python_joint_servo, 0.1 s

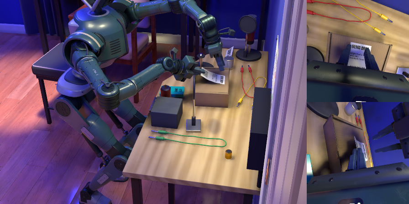R joints 77 48 -80 116 -127 35 -37, 526 -37 911, 59 68 -44, 54 8 84, 0. L joints 108 2 -102 58 -86 81 64, 609 0 935, 33 5 -94, 15 -99 0, 36. Torso joints 256. Base. Camera 924 -1704 1848, -30 79 -54, 94 33 -4
right.servo_j([1.342, 0.835, -1.396, 2.021, -2.215, 0.608, -0.637])
right.gripper.move(0.000)
left.servo_j([1.884, 0.037, -1.788, 1.007, -1.501, 1.412, 1.112])
left.gripper.move(0.036)
torso.move(0.256)
base.move(0.000, 0.000, 0.000)

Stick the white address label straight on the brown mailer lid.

right.servo_j([1.319, 0.844, -1.420, 2.031, -2.271, 0.583, -0.606])
left.servo_j([1.843, -0.013, -1.802, 0.955, -1.516, 1.387, 1.132])
